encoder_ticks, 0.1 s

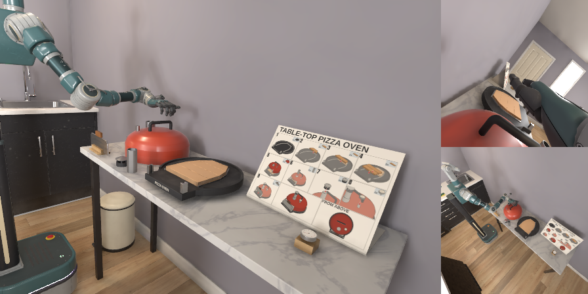R joints 27 32 -25 78 -35 -101 91, 558 -466 1056, 6 -58 -82, 4 -81 58, 0, tips 64 96 79, 23 80 105, 5 84 111, -14 79 106, -32 69 91. Torso joints 906. Base. Camera -203 -1525 1284, 72 65 -26, 69 -72 9
2359,2407,1763,2937,1654,903,3088,0,64,96,79,23,80,105,5,84,111,-14,79,106,-32,69,91,906,0,0,2048

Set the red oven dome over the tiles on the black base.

2359,2408,1764,2936,1655,904,3088,0,64,96,79,23,80,105,5,84,111,-13,79,105,-32,69,91,906,1,9,2048
